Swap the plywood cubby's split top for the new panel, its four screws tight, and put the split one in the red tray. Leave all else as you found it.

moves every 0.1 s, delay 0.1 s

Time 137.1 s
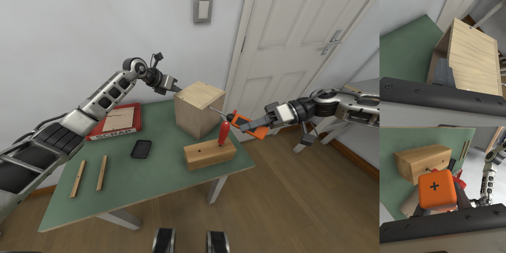C546 R544579323415552503454428448042e624529261 L491577381562564544572476435000e420564298 E503546

R509499496502500499500 L498500505
R513500498504501497500 L501500507
R520500502507501494500 L506499513
R528501506511501491500 L512500519
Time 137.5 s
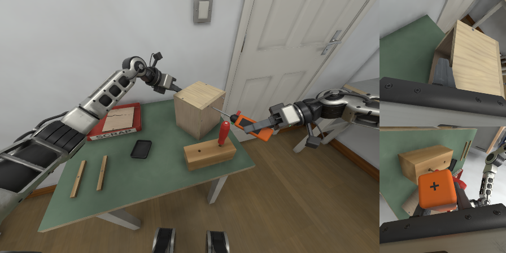C546 R547579322416553506452430447042e626529257 L490577383563565544571476434000e421563299 E503546

R532502512513500489500 L518500523501500500500
R531502518513500488500 L521500525
R526501523513500488500 L522500524
R520500524513500488500 L521500520501499501500
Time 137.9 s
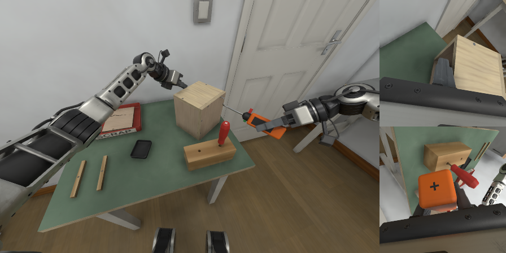C546 R560580327425564517442449436042e628528252 L497577393563564544571476434000e433557305 E503546

R511500519510500490500 L516499514
R505499513506500493500 L510499507
R502499507503500497500 L505500503
L501500501
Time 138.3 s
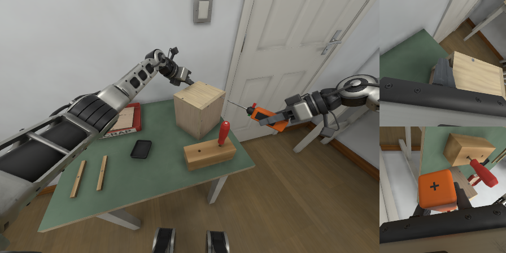C546 R566580335435572527436469430042e627527255 L505577399562564545572477434000e444551308 E503546

hold
hold
hold
hold
R497500503 L501500497
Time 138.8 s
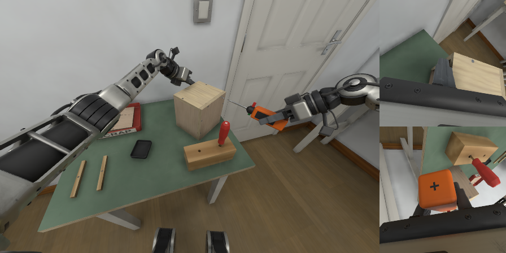C546 R566580336436572527436469429042e627527255 L505577399562564545572477434000e445551308 E503546

R494501506 L503499495
R493500506 L503499496
R495499504 L503500497
R497498503 L503500497
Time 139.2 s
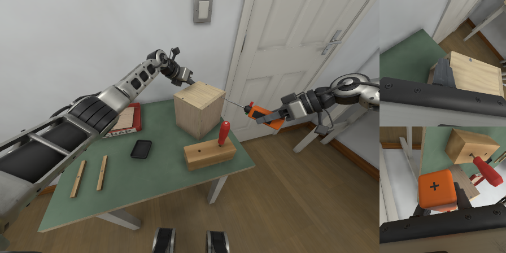C546 R564581338436572527436469430042e626527257 L506577398562564545572477434000e444552308 E503546

R497498502 L503500497
R497497502 L504500497
R496497502 L505500497500501499500
R496497502501500500500 L506500496
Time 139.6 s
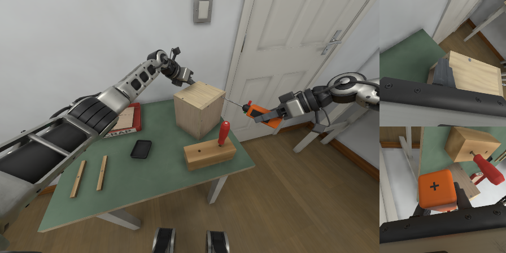C546 R563581339436572527436469430042e625526258 L506577398561564546572477435000e443552307 E503546

R496497502 L506500496
L506500496
hold
hold
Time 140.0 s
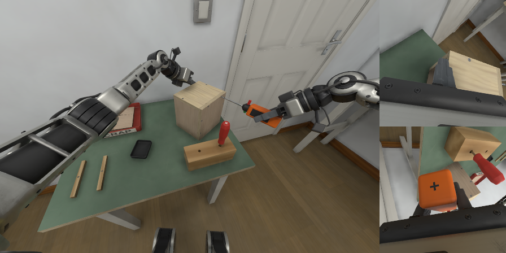C546 R563580339436572528436470430042e625526258 L507577397562564546572477435000e443553307 E503546

hold
R497498502
L506500496499502499500
R495497503 L508499495
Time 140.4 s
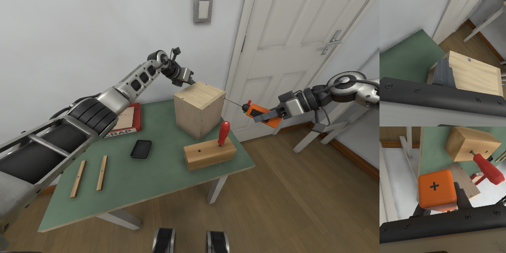C546 R563580339436572528436470430042e625526259 L507577397561564546572478435000e443553307 E503546

R493496504 L510499494499502499500
R492496505 L511499494499503499500
R492496505502499501500 L512499493
R492496506 L513499493
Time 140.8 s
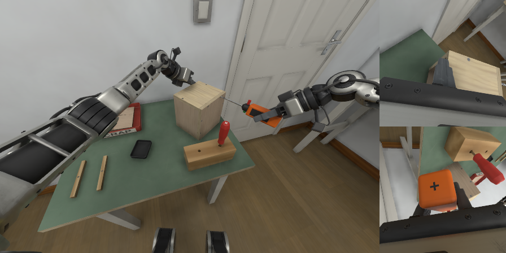C546 R563580339437572527435470430042e625526259 L507577397561564546572478434000e443552307 E503546

R491496506 L514499492
R490496506 L514499492499503498500
L514499492
R490495506
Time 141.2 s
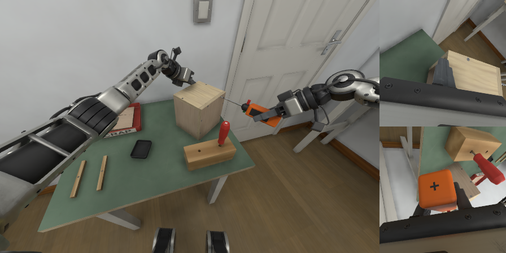C546 R562580340437572527436470429042e625526259 L507576397561564546572479434000e443553307 E503546

R490495506
R490496506
R490496506
R490496506
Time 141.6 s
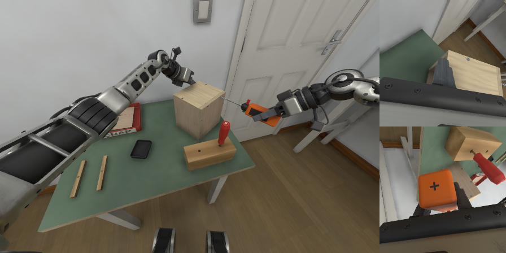C546 R562580340437573527435471429042e625526260 L507576397561564546572479434000e443553307 E503546

R490496506
R490496506
R490496506
R490495506
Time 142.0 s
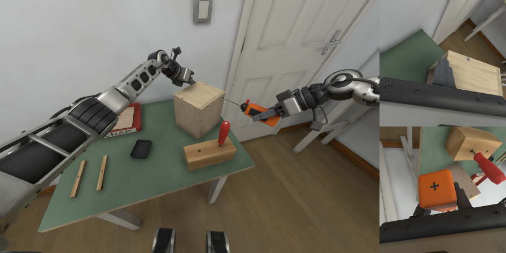C546 R562580340437573527436471429042e625526260 L507576397561564546572479434000e443553307 E503546

R490495506
R490496507e496496508
R490496507
hold
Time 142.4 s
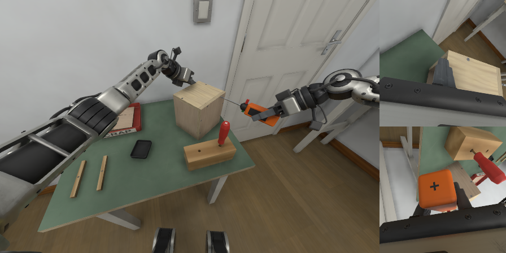C546 R561580340437573527436471429042e624525261 L507576397561564546572479434000e443553307 E503546

R490495506
R489495507 L515499491
L516499491
R489495507
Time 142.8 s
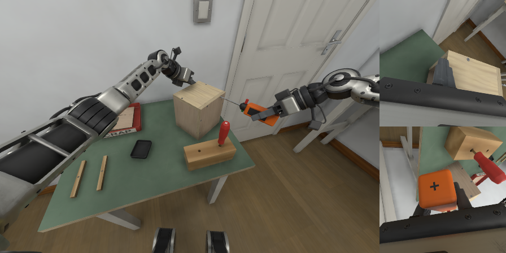C546 R561580341437573527436471429042e624524261 L507576397561564546572479434000e443553307 E503546

R489495507 L517498490498504497500
R489495508 L518498490
R489495508
R488495508 L519498489
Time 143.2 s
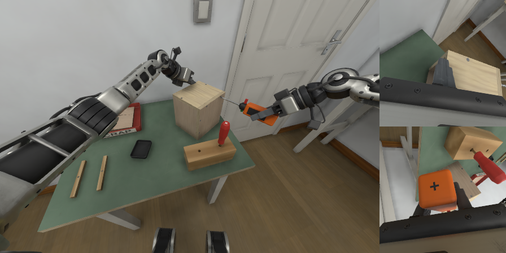C546 R561580341437573527436471429042e624524262 L507576397561564546572479434000e443553307 E503546

R488495508
hold
hold
hold
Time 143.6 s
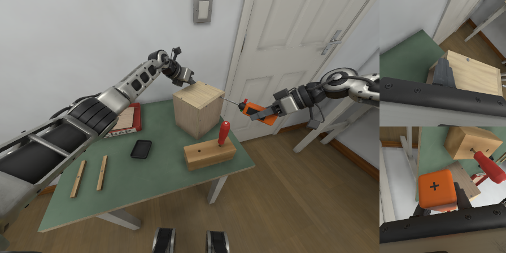C546 R560580341437573527436471429042e624524262 L507576397561564547573479434000e443553307 E503546

hold
hold
hold
hold
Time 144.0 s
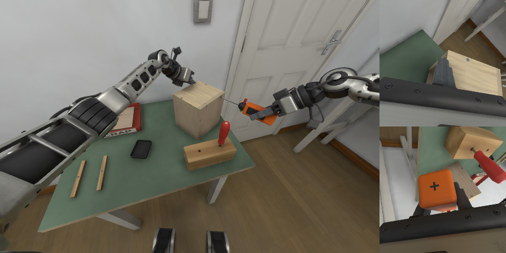C546 R560580341437573527436471429042e624524262 L507576397561564547572479434000e443553307 E503546

hold
hold
hold
hold
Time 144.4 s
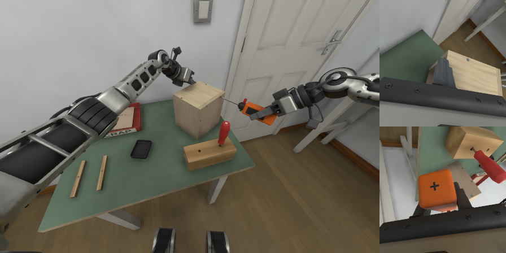C546 R560580341437573527436471429042e623524262 L507576397561564547572479434000e443553307 E503546

L519498489
hold
hold
hold
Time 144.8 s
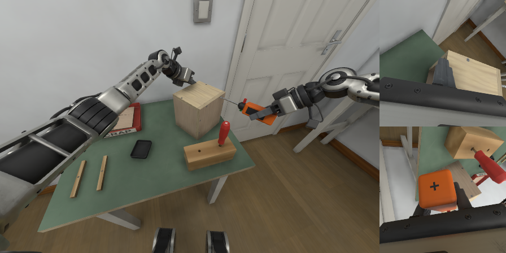C546 R560580342438573527436472429042e623524262 L507576397561564547572479434000e443553307 E503546

hold
R490494506
hold
hold
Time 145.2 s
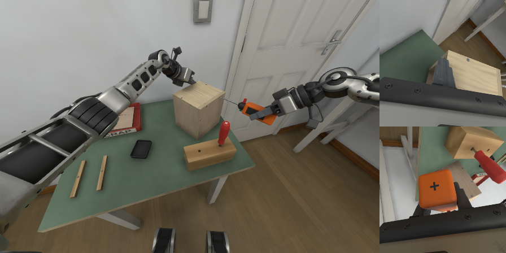C546 R560580342438574527436472429042e623524262 L507576397561564547572479434000e443553307 E503546

hold
hold
hold
hold
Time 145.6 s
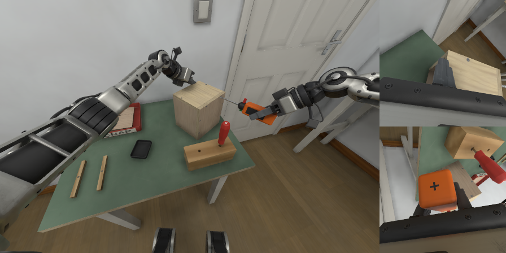C546 R560580341438574527436472429042e623524262 L507576397561564547572479434000e443553307 E503546

hold
R493497505 L513499491
R496499503501501504500 L508500494498502497500
R498500501500502503500 L502501497498501498500
R501500500 L498501500499501499500
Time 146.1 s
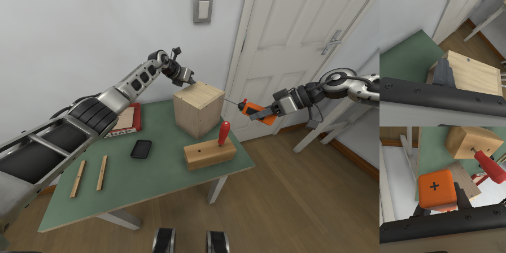C546 R560580341437573527436471429042e624524262 L507577397561564546572478434000e443553307 E503546

R504500498 L497501502
R507500496 L496500503
R512500492500501500500 L496496503499500500500
R515500488501499499500 L496490501
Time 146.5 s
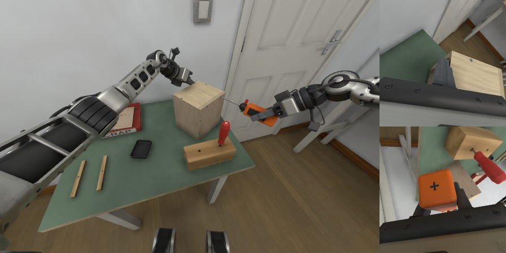C546 R561580340436572528436470430042e624525260 L505577398562564545572477434000e443552308 E503546

R519498485506496495500 L494484500
R521494484511493491500 L491481500
R515489488516489485500 L490481498501501501500
R506483494521486481500 L489483496502502502500
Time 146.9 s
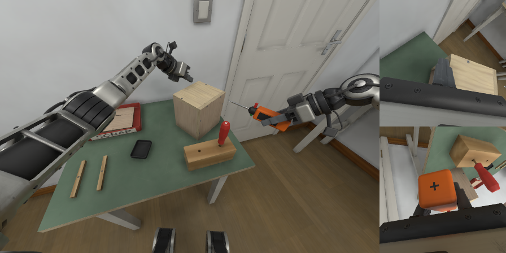C546 R569580334440574531438482424042e628526251 L503571399562564545572477434000e442549308 E503546

R496478500522484478500 L488485494504503503500
R490474504520483477500 L488486492505503504500
R483470507518483476500 L488488491505504505500
R478467510518483475500 L487488490505505505500
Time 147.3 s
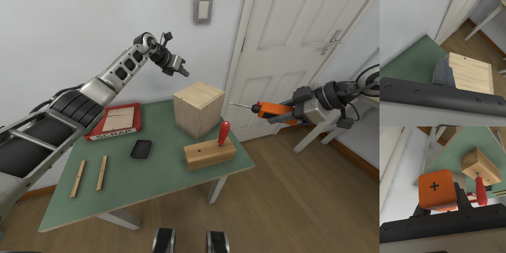C546 R569571334457579543459525412042e629525247 L498564396561565546570484431000e435548308 E503546

R473465513516483474500e487472528 L485488488505505505500e484504496
R469464515514483474500e480466534 L485489487505504505500
R467463516513482473500e473465537 L485490487505504505500
R465463517511482472500e467462536 L485490486505505506540
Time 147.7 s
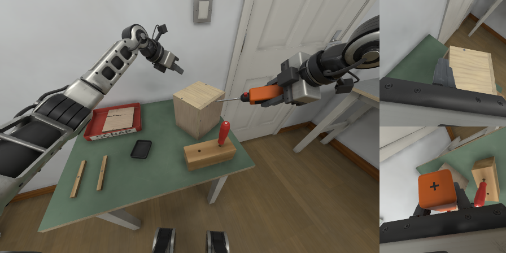C546 R557556339476581554500556417042e623513260 L491558391559566548566495425000e427550306 E503546

R464464518509483471500e459460535 L485489485504505506540
R463465519508484471500e453462532 L484489485504505505540
R464468518507484471500e450466527 L485489486505505505537
R465471518505484470500e448471522 L485490486505505505500
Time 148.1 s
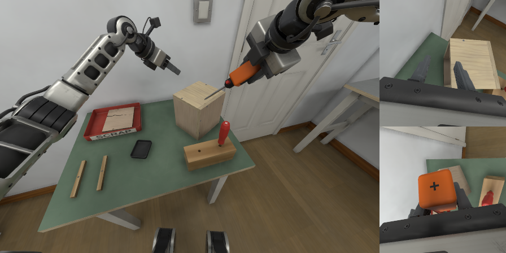C546 R542540347497579562547556432042e605496275 L484554385556567548560507421050e419549303 E503546

R468475517503484469500e446476518 L485490486504505505500
R470479515502485469500e448481514 L485489486504504506500
R474485513501486471500e452486511 L485488486505504506500
R478491512499488475500e458492508 L486488487505505505500
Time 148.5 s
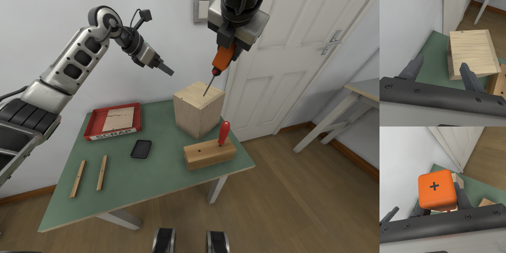C546 R527529355518572567582527450042e581485284 L478549378554568550554517418076e412548300 E503546

R484496509499492483500 L489491490503505504500
R489499505500496490500 L492493493502503503500
R495500502500498496500 L496495496502501502500
L499498499
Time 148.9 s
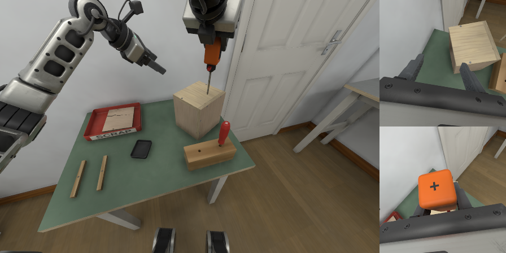C546 R519527359529566569592501461042e567483286 L472545374552569550547526416076e407547298 E503546

R501499500500500500500
hold
R500499499 B499500500
B492500500
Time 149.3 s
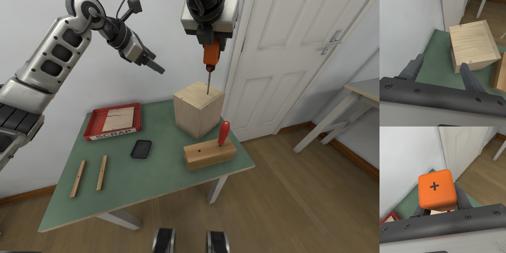C546 R519527359529566569592500462042e566483287 L472545374552569551547527416076e407547298 E503546

B478500500
B463500500
B452500500
L500498498500500500500 B445500500
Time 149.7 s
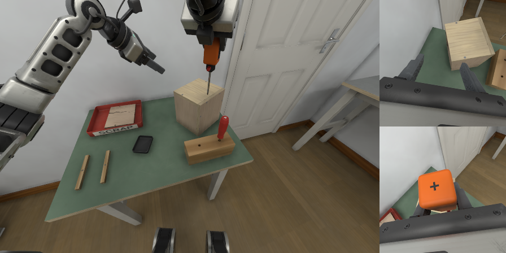C546 R519527359529566569592500462042e566483286 L472545374552569551547527416076e407547298 E503546

B444500500
B448500499
B457500499
B469500500
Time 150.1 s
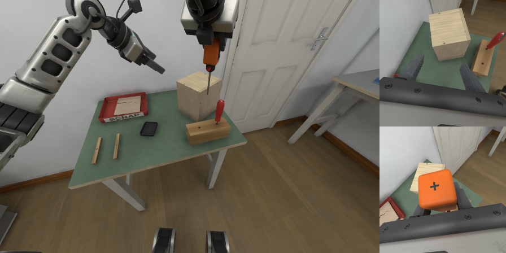C546 R519527359529566570592500462042e566483287 L472544374552569551547527416076e407547298 E503546

B483500500
hold
L500502502
hold
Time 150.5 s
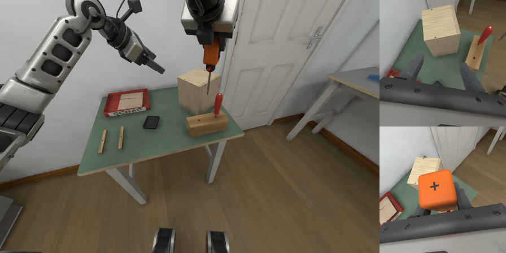C546 R519527359529566570592500462042e566483287 L472544374552569551547527416076e407547298 E503546

hold
hold
hold
hold
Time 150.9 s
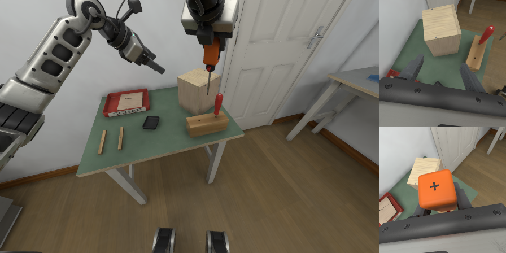C546 R519527359529566569592500462042e566483287 L472545374552569550547526416076e407547298 E503546

R497509501499496500500
R494521504499490500500
R491537508499480500500
R487548510499471501500
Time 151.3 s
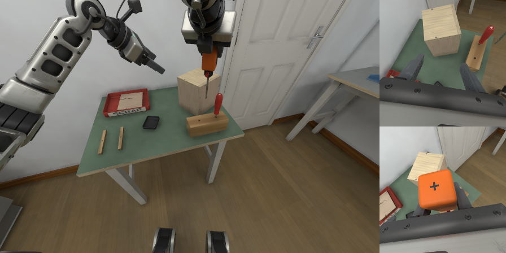C546 R517534361521567572596500472042e568485288 L472545374552569550547526416076e407547298 E503546

R486553510500467501500
R486551508501467500500e527530509
R490539503501475500500e519524506
R494525500501485500500e512515503
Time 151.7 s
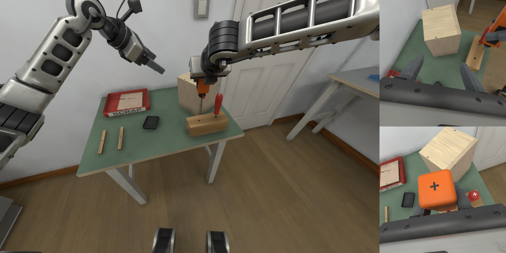C546 R511557365486567573598500519042e580497293 L472545374552569550547527416076e407547298 E503546

R497511500501493500500e505507501
Re502502500
R500499499
hold
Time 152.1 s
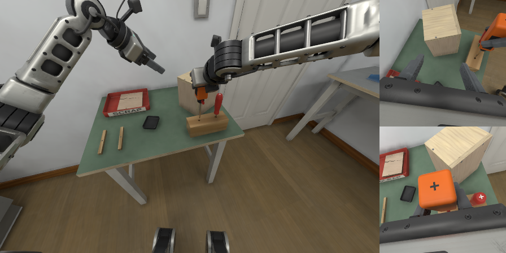C546 R510561365479566572596500528042e583502294 L472545374552569550547526416076e407547298 E503546

hold
R500501500
R500502500500500501500
R500505500
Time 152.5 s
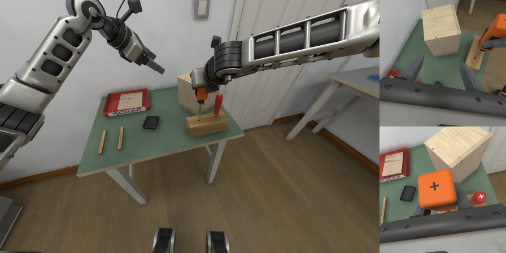C546 R510562365479566572596500528042e583502294 L472545374552569550547527416076e407546298 E503546

R499508499
R499510499
R500511499
R500513500
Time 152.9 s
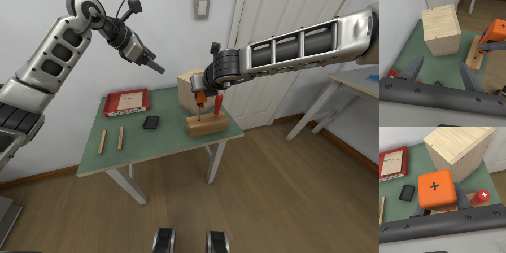C546 R510566365479566572596500528042e583504295 L472545374552569550547526416076e407547298 E503546

R500515500e497507504
R500518500e497508504
R500521499e498512505
R501521499e498513505
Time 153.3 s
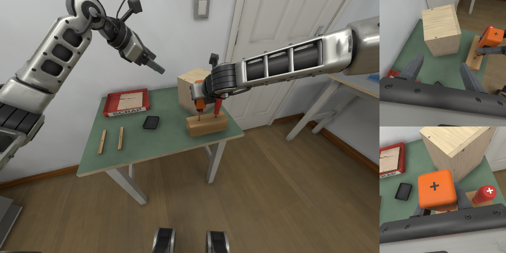C546 R510574365479566572596500528042e582508297 L472545374552569550547527416076e407547298 E503546

R500516500
R500509500
R500504499
hold
